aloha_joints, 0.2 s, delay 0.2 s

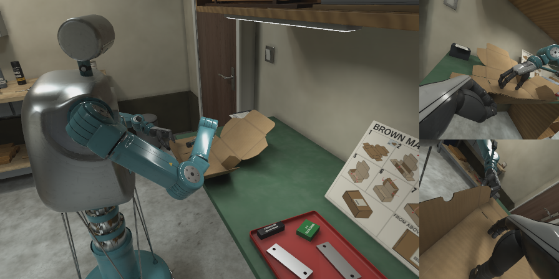R joints 52 18 -58 95 63 -70 -34, 443 21 867, 9 1 -100, -1 100 1, 81, tips 15 -1 124, 21 94 125, 4 94 125. L joints -27 48 -4 124 96 -24 7, 327 171 875, 1 -90 -44, -100 -1 0, 0, tips 15 -42 124, 20 -50 125, 4 -48 124. Torso joints 307. Base. Camera 143 -991 1496, 28 84 -46, 94 -34 -5
[-0.463, 0.834, -0.069, 2.172, 1.683, -0.413, 0.120, 0.00, 0.015, -0.042, 0.124, 0.020, -0.050, 0.125, 0.004, -0.048, 0.124, 0.916, 0.313, -1.014, 1.666, 1.106, -1.226, -0.585, 0.84, 0.015, -0.001, 0.124, 0.021, 0.094, 0.125, 0.004, 0.094, 0.125, 0.307, 0.000, 0.000, 0.000]

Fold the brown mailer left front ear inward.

[-0.239, 0.884, -0.140, 2.270, 1.079, -0.571, 0.750, 0.00, 0.016, -0.043, 0.123, 0.021, -0.048, 0.124, 0.004, -0.049, 0.124, 0.902, 0.315, -1.020, 1.648, 1.106, -1.213, -0.605, 0.69, 0.015, 0.003, 0.125, 0.022, 0.095, 0.125, 0.004, 0.094, 0.125, 0.306, 0.000, 0.000, 0.000]
